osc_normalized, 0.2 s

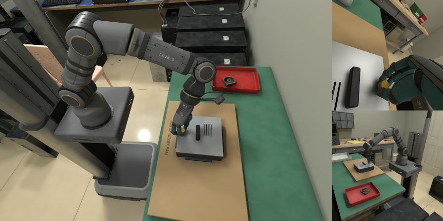R 449 -101 75, 1 0 -100, -65 -76 0, 11, tips 11 28 104, 21 50 105, 4 52 105. Base. Camera 474 -395 574, -15 60 -79, 99 10 -11

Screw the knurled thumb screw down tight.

[-0.001, 0.003, 0.004, 0.005, 0.006, -0.597, 1.00, -0.001, -0.025, 0.015, 0.001, 0.010, 0.002, -0.002, 0.016, 0.006, 0.000, 0.000, 0.000]
